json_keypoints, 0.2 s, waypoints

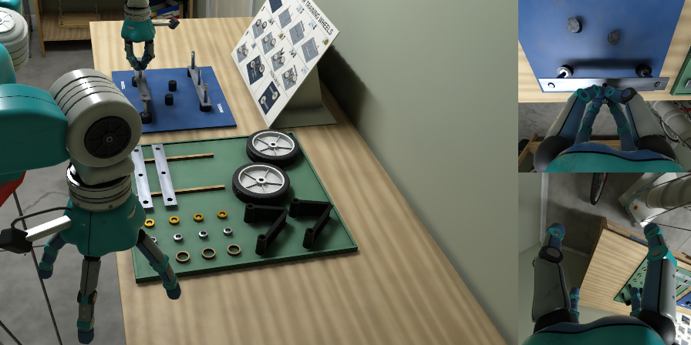R 460 -210 1175, -1 0 -100, -7 100 0, 126, tips 0 -73 123, 72 0 123, 0 72 123, -72 0 123. L 172 645 969, 2 -1 -100, 95 -32 2, 2, tips 0 7 123, 6 0 123, 0 -9 123, -9 0 124. Base. Camera 666 -617 1677, -10 79 -61, 98 19 9
{"right": {"points": [460.4, -209.9, 1294.6, 464.9, -283.2, 1174.8, 454.7, -137.4, 1174.4], "thumb": [0.0, -72.6, 123.2], "index": [72.4, 0.0, 123.3], "middle": [0.0, 72.4, 123.3], "ring": [-72.4, 0.0, 123.3]}, "left": {"points": [170.2, 645.7, 1089.2, 183.1, 641.4, 969.4, 161.8, 648.6, 969.0], "thumb": [0.0, 7.0, 123.3], "index": [6.2, 0.0, 123.2], "middle": [0.0, -8.9, 123.3], "ring": [-9.3, 0.0, 123.7]}, "base": [0.0, 0.0, 0.000]}

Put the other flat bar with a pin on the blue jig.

{"right": {"points": [461.0, -210.2, 1294.4, 465.4, -283.4, 1174.5, 455.2, -137.6, 1174.2]}, "left": {"points": [171.0, 645.7, 1063.7, 181.7, 642.3, 943.8, 162.8, 648.7, 943.6], "thumb": [-1.0, -2.0, 117.3], "index": [-12.8, -5.0, 110.2], "middle": [-2.0, 6.1, 114.3], "ring": [10.7, -5.0, 110.7]}, "base": [0.0, 0.1, -0.001]}
